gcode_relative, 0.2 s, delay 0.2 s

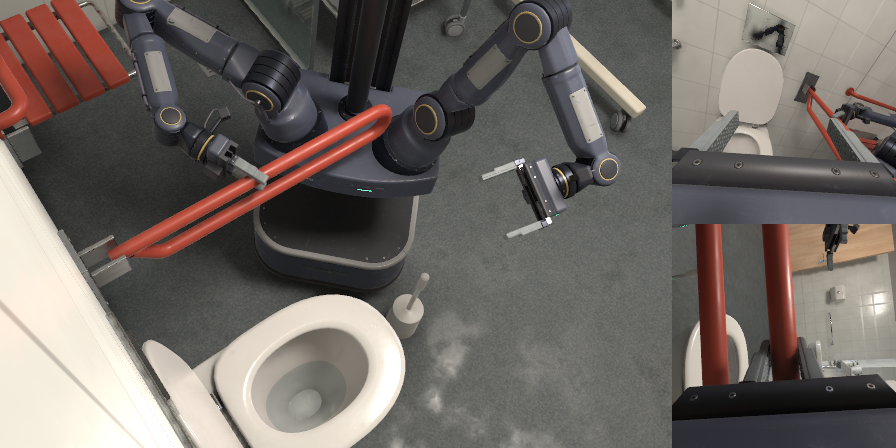R 324 -169 777, 30 93 -19, 15 15 98, 30. L 356 304 907, 53 -84 -7, -80 -53 27, 110. Camera 1045 0 2041, -46 0 -89, -16 98 9

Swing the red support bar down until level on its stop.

T1 G91 G1 X-0.5 Y-0.1 Z-0.2 A0.0 B0.0 C0.0 S63.1
T2 G91 G1 X-0.1 Y0.1 Z0.0
